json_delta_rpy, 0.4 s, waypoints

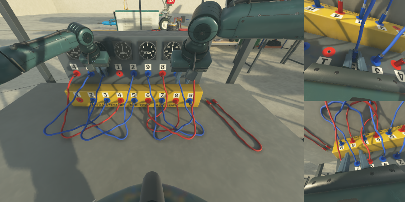R 503 -115 230, 42 0 -91, 1 100 0, 28. L 653 246 182, 41 -1 -91, 1 100 0, 14. Base. Head 0 40. Camera 114 0 447, 77 0 -64, 0 -100 0

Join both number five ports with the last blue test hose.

{"right": {"position": {"x": 0.8, "y": -0.1, "z": -0.6}, "rotation": {"roll": 0.0, "pitch": 0.1, "yaw": 0.0}}, "left": {"position": {"x": -1.1, "y": -0.9, "z": -1.1}, "rotation": {"roll": -0.5, "pitch": -0.6, "yaw": 0.0}, "grip": 0.25}, "head": {"pan": -0.1, "tilt": 0.0}}
